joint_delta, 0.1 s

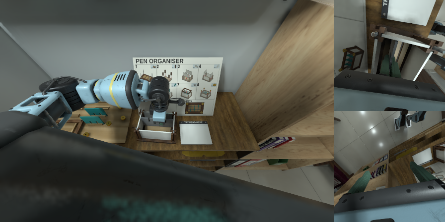R joints 17 120 29 130 -50 90 -132, 290 -321 359, 0 0 -100, 0 100 0, 110. L joints 87 33 -83 112 -108 92 -3, 414 119 65, 0 1 -100, -98 -18 0, 4. Torso joints 471. Base. Head 15 53. Camera 141 19 542, 58 15 -80, 26 -97 0

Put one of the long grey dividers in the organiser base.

R500501500500500500500500 L498502500498498495496496 B500500500
